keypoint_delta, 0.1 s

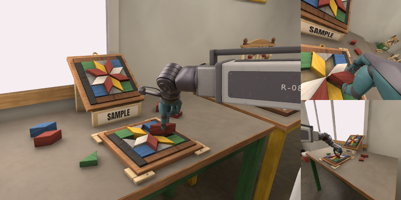R 68 359 752, -1 100 1, 15 -1 99, 34, tips 15 18 122, 24 67 123, 6 67 123, -8 28 64, -17 31 56. Base. Camera 1281, 2 34 94, 100 -5 0

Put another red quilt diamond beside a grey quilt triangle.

R500515500503500514498500485t501517496i499493499m500493497r500500499l501500501 B500500500
